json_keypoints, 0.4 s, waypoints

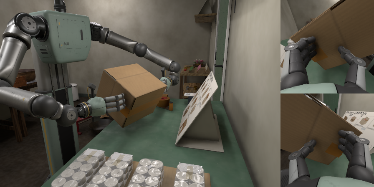R 530 -143 188, 17 99 -2, 98 -17 12, 62, tips 0 -40 145, 23 38 146, 0 40 146, -23 38 146. L 574 136 188, -15 -99 -2, -98 15 -11, 61, tips 0 40 145, 23 -39 146, 0 -39 147, -23 -38 147. Base. Camera 1026 -759 427, -50 83 -26, 86 51 -3
{"right": {"points": [510.0, -261.1, 189.9, 489.9, -136.0, 183.3, 570.6, -149.7, 192.9], "thumb": [0.0, -40.2, 144.7], "index": [23.0, 37.9, 146.4], "middle": [0.0, 39.9, 146.4], "ring": [-23.0, 38.3, 146.4]}, "left": {"points": [591.4, 254.5, 191.2, 534.4, 141.7, 183.9, 613.7, 129.8, 192.8], "thumb": [0.0, 39.5, 144.6], "index": [23.0, -39.2, 146.2], "middle": [0.0, -38.8, 146.9], "ring": [-23.0, -38.5, 147.3]}, "base": [0.0, 0.0, 0.000]}

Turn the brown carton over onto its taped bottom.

{"right": {"points": [510.9, -255.6, 178.5, 498.1, -129.9, 187.5, 571.7, -146.5, 157.7], "thumb": [0.0, -38.8, 144.9], "index": [23.0, 40.5, 146.8], "middle": [0.0, 38.9, 147.0], "ring": [-23.0, 39.0, 147.4]}, "left": {"points": [609.1, 250.0, 180.9, 549.4, 138.7, 188.4, 622.6, 126.2, 158.9], "thumb": [0.0, 39.3, 144.7], "index": [23.0, -37.0, 146.6], "middle": [0.0, -38.2, 146.6], "ring": [-23.0, -38.5, 146.3]}, "base": [0.1, 0.1, 0.000]}
